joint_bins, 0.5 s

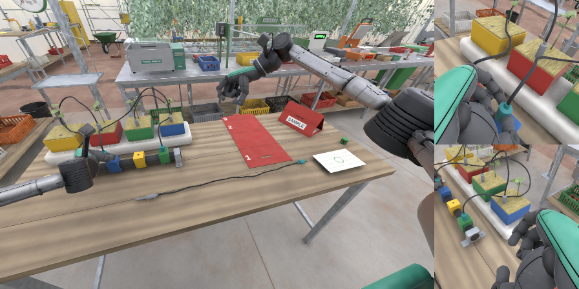R joints 93 46 -75 63 119 -74 -10, 596 -205 1108, -29 40 -87, 82 57 -1, 17, tips 17 25 106, 17 70 107, 6 43 74, -10 40 66, -22 39 60. L joints 85 53 -103 104 13 -63 160, 628 218 949, 68 -37 -63, -49 -87 -2, 5, tips 17 -33 106, 18 -60 108, 6 -45 63, -11 -43 55, -22 -41 51. Torso joints 285. Base. Head -16 35. Camera 121 -25 1350, 74 -23 -64, -28 -96 2

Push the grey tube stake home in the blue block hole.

127 128 128 128 128 128 128 47 128 128 128 128 128 128 128 128 128 128 128 128 128 128 128 105 123 148 118 110 132 132 0 129 127 128 128 128 128 128 128 128 128 128 128 128 128 128 129 128 128 128 128 128
